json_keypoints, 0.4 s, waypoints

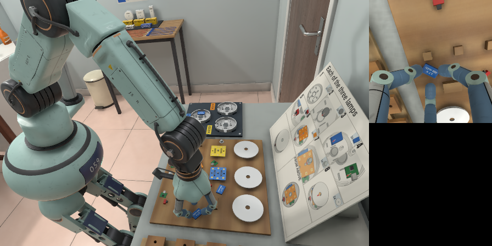R 463 -174 37, -1 0 -100, 65 76 -1, 29, tips 0 -23 146, 19 11 146, -19 11 147. Base. Camera 582 -529 617, -23 76 -61, 97 18 -14
{"arm": {"points": [464.7, -173.9, 156.9, 447.6, -192.4, 37.1, 479.2, -155.5, 36.8], "thumb": [0.0, -22.6, 146.4], "index": [19.4, 11.0, 146.4], "middle": [-19.2, 10.9, 146.8]}, "base": [0.0, 0.0, 0.000]}

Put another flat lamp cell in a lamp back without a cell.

{"arm": {"points": [464.3, -173.4, 142.1, 447.2, -192.1, 22.2, 479.1, -154.9, 21.9], "thumb": [0.0, -22.7, 146.5], "index": [19.3, 11.0, 146.7], "middle": [-19.5, 11.0, 146.9]}, "base": [0.1, 0.0, 0.000]}
